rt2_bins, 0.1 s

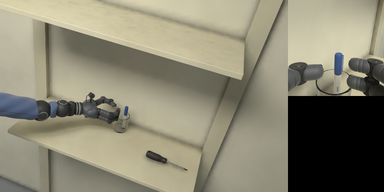R 686 -956 138, -8 -99 -11, -100 9 -3, 37, tips 0 -31 158, 15 28 160, -15 29 160. Camera -308 -455 940, 71 -46 -53, -44 -88 17

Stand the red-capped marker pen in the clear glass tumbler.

0 134 145 130 135 110 127 179 128 125 130 128 132 130 128 132 130
